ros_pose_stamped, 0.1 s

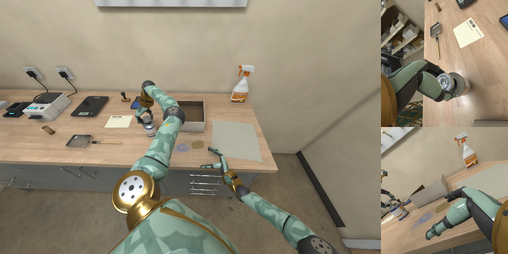R 352 215 61, -37 89 -26, 93 38 0, 81, tips 13 -10 103, 18 89 104, 3 90 105. L 262 560 115, 26 -3 -97, 92 -32 25, 29, tips 12 -16 104, 17 -59 105, 3 -57 104. Camera 110 63 603, 44 48 -76, 73 -68 0
right_pose: {position: {x: 0.3524, y: 0.2150, z: 0.0611}, orientation: {x: -0.442, y: -0.659, z: -0.340, w: 0.505}}
right_gripper: {position: 0.0806}
right_thumb: {thumb_x: 0.0126, thumb_y: -0.0104, thumb_z: 0.1033}
right_index: {index_x: 0.0178, index_y: 0.0890, index_z: 0.1043}
right_middle: {middle_x: 0.0034, middle_y: 0.0896, middle_z: 0.1053}
left_pose: {position: {x: 0.2622, y: 0.5603, z: 0.1153}, orientation: {x: 0.805, y: 0.579, z: 0.096, w: 0.087}}
left_gripper: {position: 0.0288}
left_thumb: {thumb_x: 0.0119, thumb_y: -0.0165, thumb_z: 0.1042}
left_index: {index_x: 0.0172, index_y: -0.0590, index_z: 0.1048}
left_middle: {middle_x: 0.0034, middle_y: -0.0567, middle_z: 0.1040}

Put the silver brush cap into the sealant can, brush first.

right_pose: {position: {x: 0.3523, y: 0.2151, z: 0.0611}, orientation: {x: -0.442, y: -0.659, z: -0.340, w: 0.505}}
left_pose: {position: {x: 0.2621, y: 0.5603, z: 0.1137}, orientation: {x: 0.805, y: 0.579, z: 0.096, w: 0.087}}
left_gripper: {position: 0.0283}
left_thumb: {thumb_x: 0.0119, thumb_y: -0.0155, thumb_z: 0.1042}
left_index: {index_x: 0.0172, index_y: -0.0600, index_z: 0.1047}
left_middle: {middle_x: 0.0034, middle_y: -0.0577, middle_z: 0.1040}
